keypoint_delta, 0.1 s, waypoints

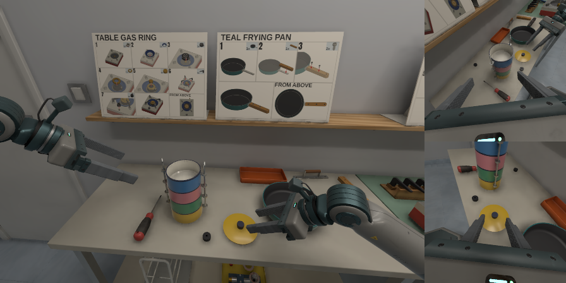R 138 483 374, -58 71 40, 57 0 82, 60. L -248 298 410, 56 71 43, 60 0 -80, 128. Base. Head 5 28. Camera 562, 0 47 88, 100 0 0

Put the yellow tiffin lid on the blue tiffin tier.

R480520511501500498500500499 L499499501500499496502501498 B500500500 E502500
